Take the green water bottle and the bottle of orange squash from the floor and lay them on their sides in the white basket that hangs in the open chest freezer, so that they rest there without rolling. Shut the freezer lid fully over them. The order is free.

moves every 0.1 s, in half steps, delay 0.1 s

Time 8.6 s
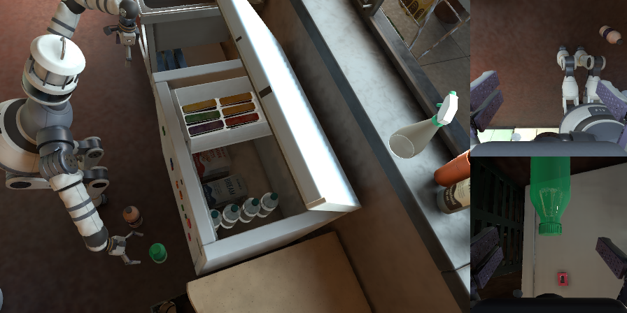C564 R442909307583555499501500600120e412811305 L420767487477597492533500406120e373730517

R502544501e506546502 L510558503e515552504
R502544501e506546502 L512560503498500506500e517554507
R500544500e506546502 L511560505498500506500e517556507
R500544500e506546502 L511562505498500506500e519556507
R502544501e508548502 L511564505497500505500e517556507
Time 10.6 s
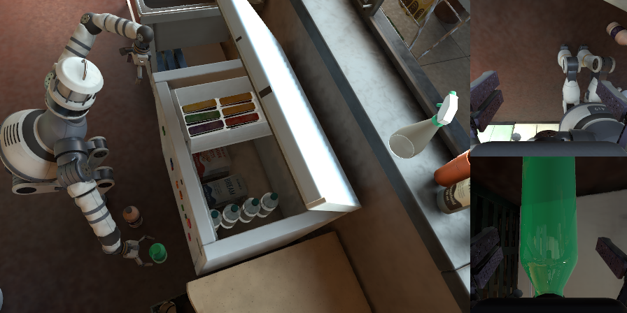C564 R455938308584554500501499600120e418840311 L425795489469594489533500406120e382759520

R535530501
R525520500
R513510499
hold
R500502500
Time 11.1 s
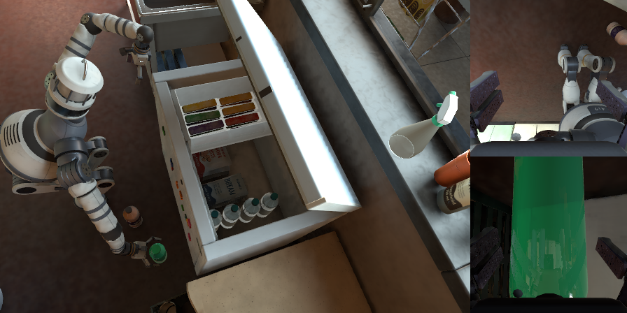C564 R462944308584554499501500600120e417846317 L425795489469594489533500406120e382759520

R500502500500500500460
R500500500500500500460
R498500499500500500460
hold
hold
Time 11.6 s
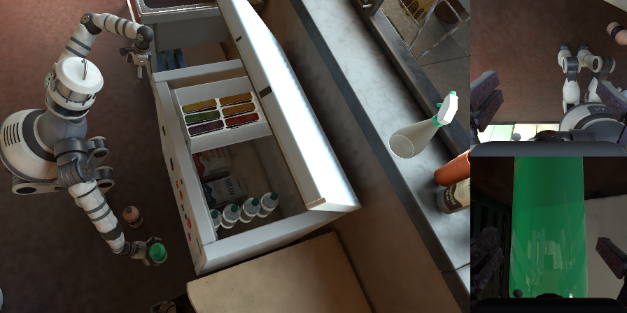C564 R462944308584554499501500600117e417846317 L425795489469594489533500406120e382759519

R500500500500500500460
R500500500500500500460
R500502500500500500490
R500502500500500500490
R500502500500500500490
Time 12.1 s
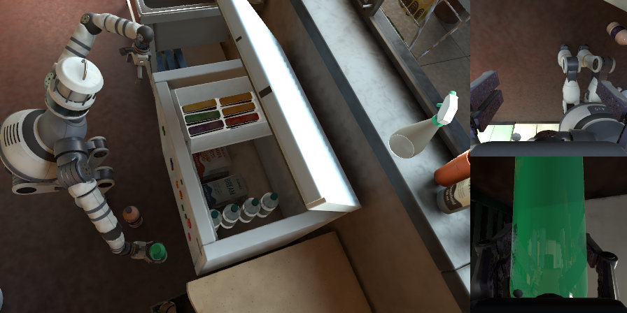C564 R462944308584554499501500600081e417846317 L425795489469594489533500406120e382759519

hold
hold
hold
hold
hold
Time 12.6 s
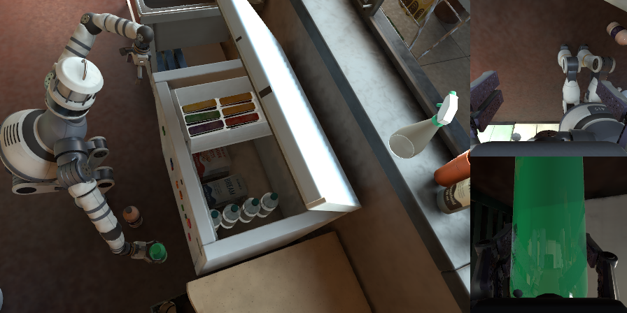C564 R462944308584554499501500600081e417846317 L425796489469594489533500406120e383759520

R502498501 L500496500
R502488501e496488499 L500486500e497484497
R504472501e492474500 L498470499e493464494
R504456501e487460501 L498456499501500498500e489444489
R501448502500500500500e490448497 L498448499e488434484
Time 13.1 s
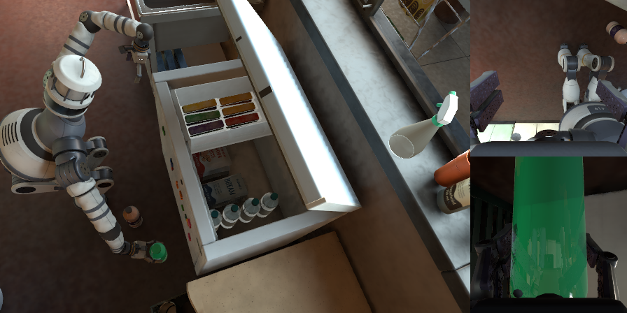C564 R463939308584554499501500600081e416841317 L425790489469595489533500406120e381753518

R502438501e495440488 L498440499e489428480
R500440500e494442490 L500442500e491430481
R500448500e490450497 L500448500e490434483
R499452502e489454501 L502452501e492436483
R500452500e491454502 L500452500e492438483
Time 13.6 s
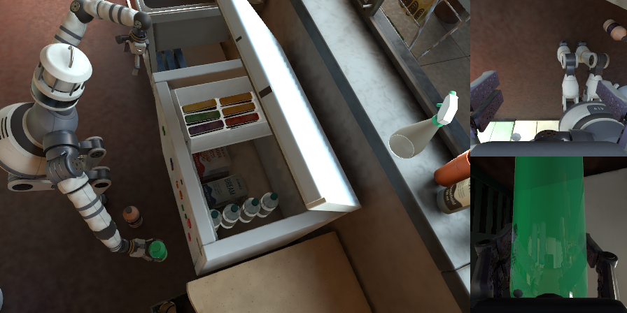C564 R463926308584554499501500600081e415829315 L425778489469595489533500406120e379739515

R501452498500500500500e494452498 L500452500e492438483
R500454500e492456498 L500454500e494442484
R500456500e492458498 L502458501e495444486
R500454500e494456498 L502456501e495444486
R498452499e497452497 L501454502e496442484
